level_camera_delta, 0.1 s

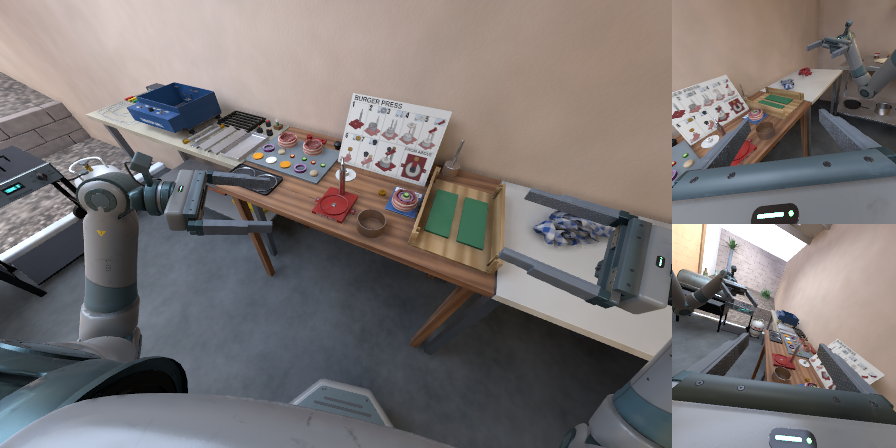R 323 305 263, -78 7 62, 59 -23 77, 128. L -153 351 361, 94 28 21, 22 -1 -98, 128. Base. Camera 665, 0 76 65, 100 0 0

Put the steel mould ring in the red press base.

R500500500500500500500 L549542536497493513500
